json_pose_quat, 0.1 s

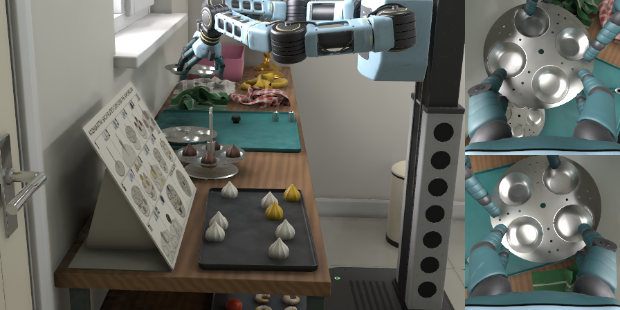R 617 -196 185, 15 55 -82, 96 -26 0, 108, tips 18 -62 131, 19 62 131, -19 60 132, -19 -63 131. L 607 -89 186, 25 -52 -82, -90 -43 -1, 108, tips 19 62 131, 19 -62 131, -19 -62 131, -19 63 131. Base. Camera 415 1981 564, 4 -95 -30, -100 -5 1
{"right": {"position": [0.617, -0.196, 0.185], "rotation": [0.180, -0.758, -0.580, -0.237], "gripper": 0.108, "thumb": [0.018, -0.062, 0.131], "index": [0.019, 0.062, 0.131], "middle": [-0.019, 0.060, 0.132], "ring": [-0.019, -0.063, 0.131]}, "left": {"position": [0.607, -0.089, 0.186], "rotation": [0.158, 0.805, -0.511, 0.258], "gripper": 0.108, "thumb": [0.019, 0.062, 0.131], "index": [0.019, -0.062, 0.131], "middle": [-0.019, -0.062, 0.131], "ring": [-0.019, 0.063, 0.131]}, "base": [0.000, 0.000, 0.000]}

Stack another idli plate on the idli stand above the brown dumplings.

{"right": {"position": [0.601, -0.146, 0.218], "rotation": [0.186, -0.753, -0.585, -0.237], "thumb": [0.018, -0.062, 0.130], "middle": [-0.019, 0.053, 0.133], "ring": [-0.019, -0.060, 0.132]}, "left": {"position": [0.590, -0.043, 0.217], "rotation": [0.157, 0.807, -0.509, 0.256], "index": [0.019, -0.063, 0.131], "middle": [-0.019, -0.055, 0.133], "ring": [-0.019, 0.058, 0.132]}}
